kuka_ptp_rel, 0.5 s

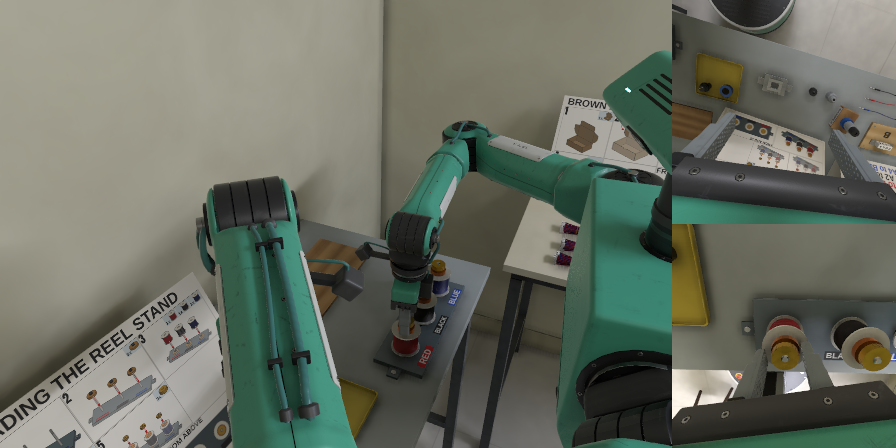R joints 83 41 -90 130 -97 90 83, 413 -125 894, 0 0 -100, 11 -99 0, 40. L joints 136 57 -109 114 120 -99 55, 464 286 1168, 0 0 -100, 0 100 0, 110. Torso joints 587. Base. Camera 228 643 1644, 33 -77 -55, -93 -37 -3

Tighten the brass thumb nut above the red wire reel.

R: PTP_REL {A1 2.24, A2 -0.13, A3 -2.42, A4 0.14, A5 0.41, A6 -1.75, A7 -63.27}
R: GRIP(40.6)
L: PTP_REL {A1 0.03, A2 0.00, A3 0.02, A4 -0.04, A5 0.04, A6 -0.05, A7 -0.02}
